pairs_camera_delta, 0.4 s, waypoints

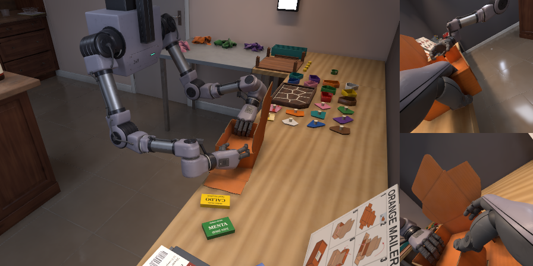R 144 55 1169, 39 -31 87, 92 10 -38, 60, tips 18 10 125, 24 86 125, 5 84 125, -11 40 65, -27 38 58. L 185 -5 1396, -19 88 44, 38 -35 86, 11, tips 14 -38 124, 22 -64 125, 5 -63 125, -12 -62 121, -33 -71 109. Base. Camera 1551, 0 -86 -51

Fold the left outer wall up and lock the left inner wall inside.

R: position x=-3 y=+6 z=+4 rotation rx=+1.1 ry=-0.5 rz=+1.7 grip=+2 thumb thumb_x=-3 thumb_y=-2 thumb_z=+0 index index_x=+0 index_y=+0 index_z=+0 middle middle_x=+0 middle_y=+2 middle_z=+0 ring ring_x=+0 ring_y=+1 ring_z=-1 little little_x=+0 little_y=+0 little_z=+0 | L: position x=-1 y=-6 z=-7 rotation rx=-1.8 ry=+0.7 rz=-7.5 grip=+17 thumb thumb_x=+0 thumb_y=+12 thumb_z=+0 index index_x=+1 index_y=-6 index_z=+0 middle middle_x=+0 middle_y=-5 middle_z=+0 ring ring_x=-1 ring_y=-6 ring_z=+0 little little_x=-1 little_y=-5 little_z=+0 | base forward=+0 left=+0 turn_left=+0.0
